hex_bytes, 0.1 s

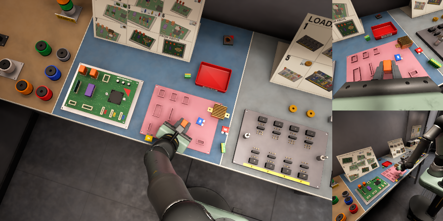R 69 983 200, 43 65 63, 82 0 -57, 20. Base. Camera 1048, 0 97 25, 100 0 0

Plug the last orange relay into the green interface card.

8527517AB82A8007DBFF8800800800
